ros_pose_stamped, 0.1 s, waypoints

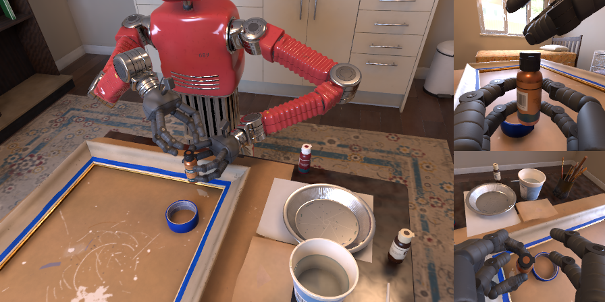R 654 216 222, 38 69 -61, 91 -38 14, 55, tips 18 -35 147, 18 36 147, -18 36 147, -18 -36 147. L 647 213 123, 88 -47 -1, -47 -88 0, 27, tips 18 21 146, 18 -22 146, -18 -22 146, -18 21 146. Camera 1212 536 714, -71 -28 -64, -31 95 -7
right_pose: {position: {x: 0.6537, y: 0.2159, z: 0.2222}, orientation: {x: -0.730, y: -0.522, z: -0.398, w: 0.191}}
right_gripper: {position: 0.0554}
right_thumb: {thumb_x: 0.0184, thumb_y: -0.0355, thumb_z: 0.1465}
right_index: {index_x: 0.0184, index_y: 0.0359, index_z: 0.1467}
right_middle: {middle_x: -0.0184, middle_y: 0.0359, middle_z: 0.1467}
right_ring: {ring_x: -0.0184, ring_y: -0.0359, ring_z: 0.1467}
left_pose: {position: {x: 0.6471, y: 0.2129, z: 0.1229}, orientation: {x: 0.689, y: -0.174, z: 0.682, w: 0.171}}
left_gripper: {position: 0.0266}
left_thumb: {thumb_x: 0.0184, thumb_y: 0.0209, thumb_z: 0.1459}
left_index: {index_x: 0.0184, index_y: -0.0217, index_z: 0.1462}
left_middle: {middle_x: -0.0184, middle_y: -0.0216, middle_z: 0.1460}
left_ring: {ring_x: -0.0184, ring_y: 0.0210, ring_z: 0.1458}

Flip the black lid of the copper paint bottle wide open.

right_pose: {position: {x: 0.6549, y: 0.2174, z: 0.2210}, orientation: {x: -0.730, y: -0.522, z: -0.399, w: 0.189}}
right_gripper: {position: 0.0556}
right_thumb: {thumb_x: 0.0184, thumb_y: -0.0351, thumb_z: 0.1464}
right_index: {index_x: 0.0184, index_y: 0.0362, index_z: 0.1468}
right_middle: {middle_x: -0.0184, middle_y: 0.0362, middle_z: 0.1468}
right_ring: {ring_x: -0.0184, ring_y: -0.0362, ring_z: 0.1468}
left_pose: {position: {x: 0.6469, y: 0.2137, z: 0.1221}, orientation: {x: 0.690, y: -0.171, z: 0.682, w: 0.170}}
left_gripper: {position: 0.0123}
left_thumb: {thumb_x: 0.0184, thumb_y: -0.0033, thumb_z: 0.1350}
left_index: {index_x: 0.0184, index_y: 0.0132, index_z: 0.1287}
left_middle: {middle_x: -0.0184, middle_y: 0.0132, middle_z: 0.1286}
left_ring: {ring_x: -0.0184, ring_y: -0.0124, ring_z: 0.1286}
